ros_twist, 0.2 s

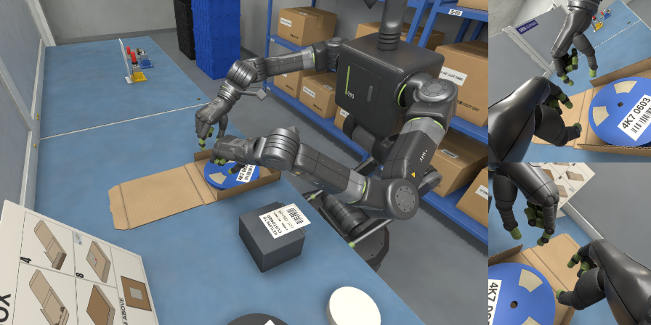R 647 16 910, 22 13 -97, 87 43 25, 27, tips 15 18 125, 15 76 125, 6 44 74, -10 40 66, -21 39 60. L 636 119 907, 20 -33 -92, -46 80 -38, 17, tips 16 -24 124, 15 -69 125, 6 -43 74, -10 -40 66, -21 -39 59. Base. Camera 811 682 1386, -30 -72 -62, -93 36 2

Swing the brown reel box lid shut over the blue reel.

right_twist: {linear: {x: 0.209, y: 0.050, z: -0.015}, angular: {x: -0.12, y: 0.12, z: -0.58}}
right_gripper: {position: 0.023}
right_thumb: {thumb_x: 0.000, thumb_y: -0.004, thumb_z: 0.000}
right_index: {index_x: 0.000, index_y: 0.000, index_z: 0.000}
right_middle: {middle_x: 0.000, middle_y: 0.000, middle_z: 0.000}
right_ring: {ring_x: 0.000, ring_y: 0.000, ring_z: 0.000}
right_little: {little_x: 0.000, little_y: 0.000, little_z: 0.000}
left_twist: {linear: {x: -0.100, y: 0.047, z: -0.017}, angular: {x: -0.11, y: -0.03, z: -0.51}}
left_gripper: {position: 0.006}
left_thumb: {thumb_x: 0.001, thumb_y: 0.007, thumb_z: 0.008}
left_index: {index_x: -0.002, index_y: -0.014, index_z: 0.008}
left_middle: {middle_x: -0.001, middle_y: 0.000, middle_z: 0.002}
left_ring: {ring_x: 0.000, ring_y: 0.001, ring_z: 0.010}
left_little: {little_x: -0.001, little_y: 0.000, little_z: 0.010}
cmd_vel: {linear: {x: 0.000, y: 0.000}, angular: {z: 0.00}}
